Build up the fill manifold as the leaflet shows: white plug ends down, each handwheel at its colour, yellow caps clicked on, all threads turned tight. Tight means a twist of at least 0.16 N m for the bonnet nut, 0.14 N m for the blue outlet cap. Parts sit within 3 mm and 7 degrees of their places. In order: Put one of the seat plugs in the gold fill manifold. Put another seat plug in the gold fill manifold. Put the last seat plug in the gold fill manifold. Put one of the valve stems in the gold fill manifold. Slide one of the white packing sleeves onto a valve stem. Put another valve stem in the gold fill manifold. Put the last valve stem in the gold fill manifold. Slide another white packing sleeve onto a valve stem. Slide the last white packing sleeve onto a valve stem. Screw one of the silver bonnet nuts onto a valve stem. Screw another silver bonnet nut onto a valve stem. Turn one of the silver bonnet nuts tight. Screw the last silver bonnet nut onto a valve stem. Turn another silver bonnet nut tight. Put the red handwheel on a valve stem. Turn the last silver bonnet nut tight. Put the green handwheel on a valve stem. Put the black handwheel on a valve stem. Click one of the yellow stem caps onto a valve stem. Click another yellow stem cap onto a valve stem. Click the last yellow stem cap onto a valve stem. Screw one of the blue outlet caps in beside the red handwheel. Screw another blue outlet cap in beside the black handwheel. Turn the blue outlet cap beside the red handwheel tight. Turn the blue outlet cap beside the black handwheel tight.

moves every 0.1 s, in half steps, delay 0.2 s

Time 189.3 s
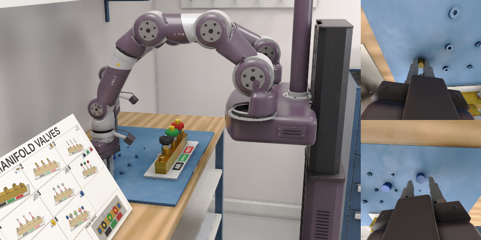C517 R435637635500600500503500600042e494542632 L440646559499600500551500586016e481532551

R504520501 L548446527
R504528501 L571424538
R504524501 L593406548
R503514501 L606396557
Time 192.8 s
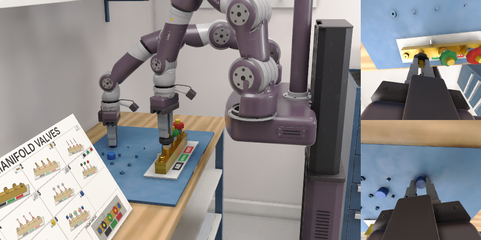C517 R435643635500600500503500600027e493547632 L485619585499600500551500586016e515502562

R504468499
R510446499500494500500
R519430500500484500500 L502498499
R542428499500462500500 L500488500500498500500
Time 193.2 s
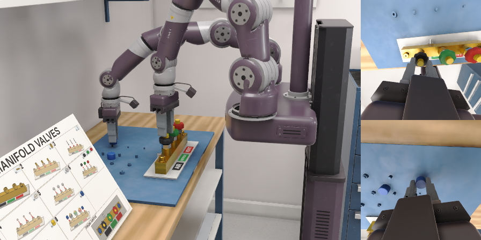C517 R435639634499600500503500600027e494545632 L485618584499600501551500586029e516501562

R568438497501438497500 L497478499500496500500
R599458496501412497500 L486476496500484500500
R618480494501394497500 L469482495500470500511
R626494494501386497500 L448494494500452500500
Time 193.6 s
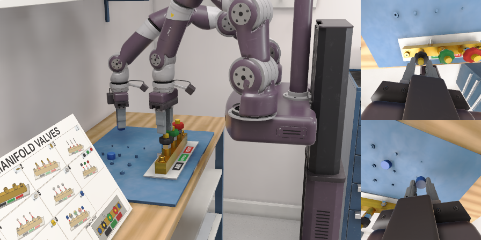C517 R445625634498600500468499595027e500528632 L484615584500600501548500588029e516500561

R628498495501384496500 L430504491498438501500
R627500496501384496500 L427522489498438501500
R627500496501384497500 L434534491501442502500
R616498495499396498500 L453534492501458502500
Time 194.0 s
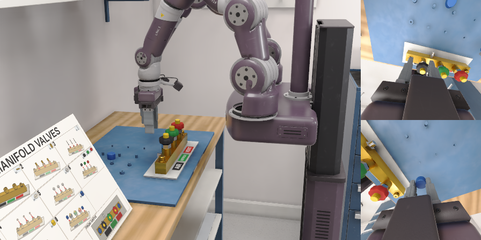C517 R471624634499600500409499540027e513513632 L472615583500600500513500599040e511502560

R599500496499412498500 L473526494499474503500
R570506497501438497500 L491514497499488503500
R544510499501462497500 L497504499501496502500
R521506500499482498500 L500500500
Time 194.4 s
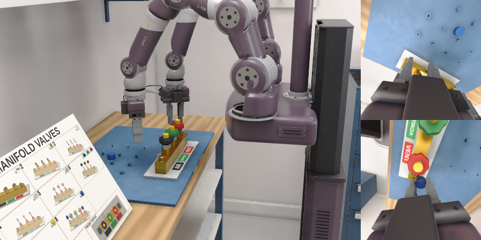C517 R493625633499600500404499471027e524505632 L463621581500600500485500599040e502509561

R508502499
R504500499500498500500
hold
hold
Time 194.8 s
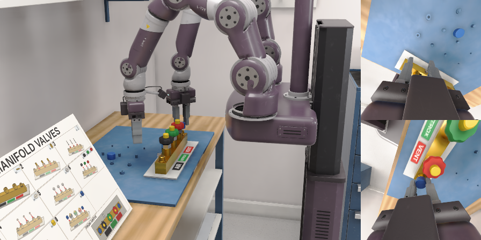C517 R497626633500600500409500460027e525505632 L462622581500600500485500599040e501509561

hold
hold
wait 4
R500504500 L494504506
R500512500 L483510518
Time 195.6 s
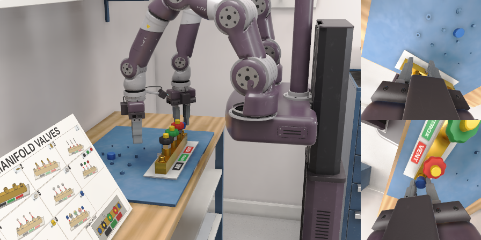C517 R497626633500600500409500459027e525505632 L462622581499600500485500599040e501509561

R500514500 L465520536
R500514500 L449530552
R500512500 L436538564
R502510499 L429544573
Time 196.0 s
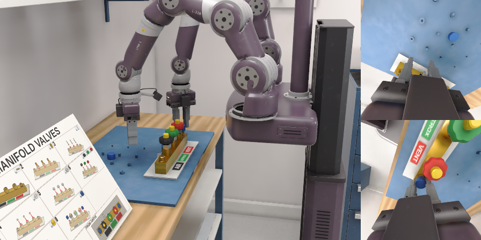C517 R497629633500600500409500459027e523507632 L457625587500600500485500599040e498513564

L432542570
L440536561
L457524543
L474514525
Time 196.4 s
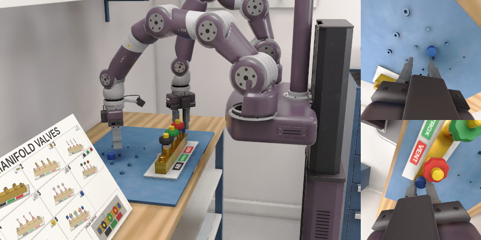C517 R497630633500600500409500459027e522508632 L442634601501600499485501599040e488529573

L489506512
hold
hold
hold
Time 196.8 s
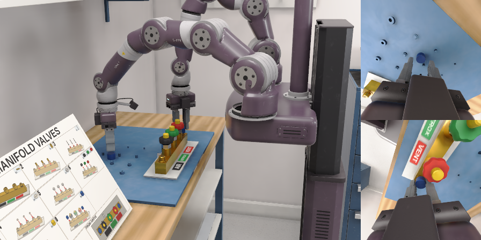C517 R497630633500600500409500459027e522508632 L437637606500600500485500599040e485538576

hold
hold
hold
L499498498
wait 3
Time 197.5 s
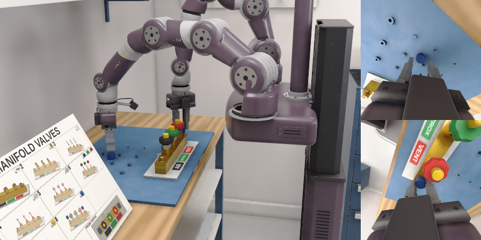C517 R497630633500600500409500459027e522508632 L437637606499600500485500599040e485538576

L504504499
L503510497
L501520497
L499528498
L502524499
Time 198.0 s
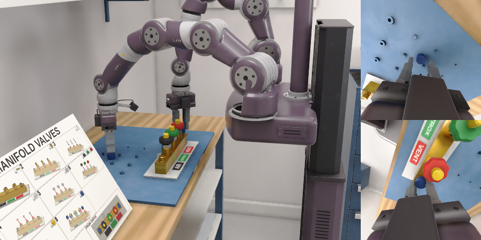C517 R497630633500600500409500459027e522508632 L437639606499600500485500599040e485539576

L502516499
hold
hold
L502498499500500500483
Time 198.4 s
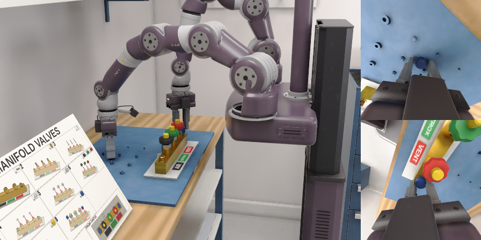C517 R497630633500600500409500459027e522508632 L437644606500600500485500599040e484543577

hold
hold
hold
hold
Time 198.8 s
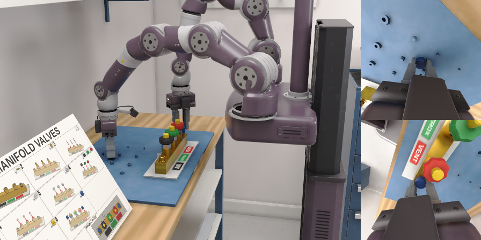C517 R497630633500600500409500459027e522508632 L437644606500600500485500599027e484543577

L501498497500500500496
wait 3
L502492499
L504482499501502502500
L513468489501510502500
L525454480500520500500
L547438464499538498500
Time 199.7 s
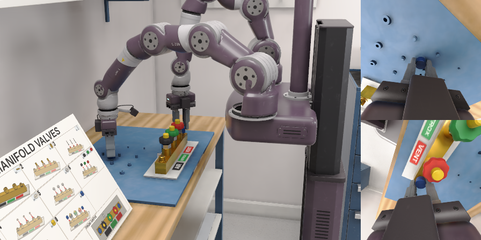C517 R497630633500600500409500459027e522508632 L437642605499600500485500599027e484541577

L567428447499554498500
L586424433497568499500
L596426426497578499500
L603436421497584497500
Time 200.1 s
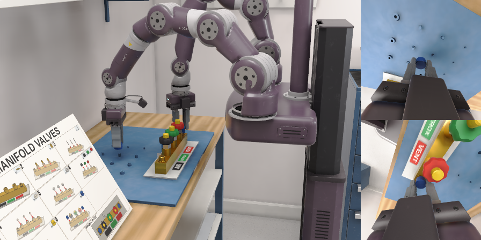C517 R497630633500600500409500459027e522508632 L446630598498600501512499599027e491525572

L601448422497582497500
L594464426497578497500
L584480434497570497500
L564494450497552499500
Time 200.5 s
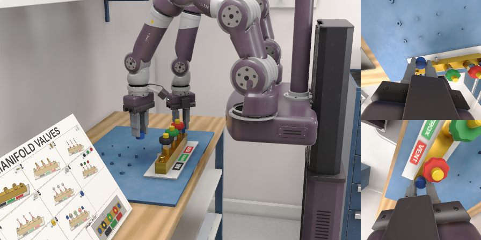C517 R497630633500600500409500459027e522508632 L467617583498600501565501576027e506505561

L544502467499536498500
L524518482499518498500
L508532493
L504542499
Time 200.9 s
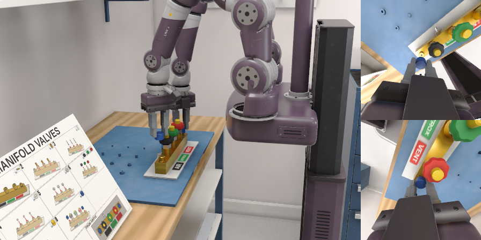C517 R497630633500600500409500459027e522508632 L481615572499600501590501544027e515499554

L502544499
L502534499
L502520499
L502508499
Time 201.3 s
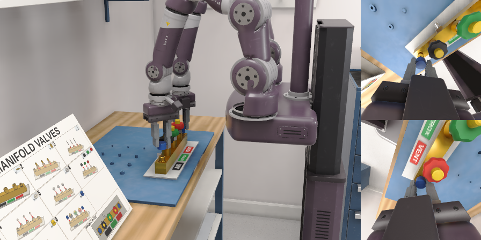C517 R497630633500600500409500459027e522508632 L482622572500600500591500542027e510504557

hold
hold
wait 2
L500506500500502500500
L500512500
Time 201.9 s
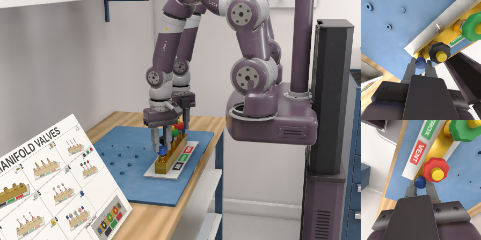C517 R497630633500600500409500459027e522508632 L482626572499600500591500542027e509506558

L500514500
L500512500
L502512499
L502512499
